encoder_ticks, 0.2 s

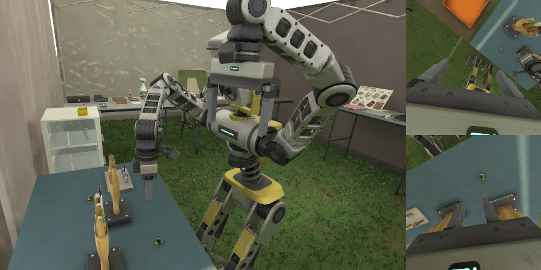R joints 125 -5 -127 73 -42 70 74, 462 41 177, 0 0 -100, 31 95 0, 40. L joints 163 35 -142 65 -42 115 -149, 389 330 478, 0 0 -100, 28 -96 0, 110. Torso joints 360. Base. Camera 716 672 612, -55 -76 -33, -82 57 5
3468,1991,598,2878,1575,2842,2894,40,3900,2441,437,2789,1567,3357,349,110,360,0,0,2048

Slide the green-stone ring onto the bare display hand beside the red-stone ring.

3434,1971,610,2868,1546,2829,3030,40,3900,2441,437,2789,1567,3357,349,110,360,0,0,2048
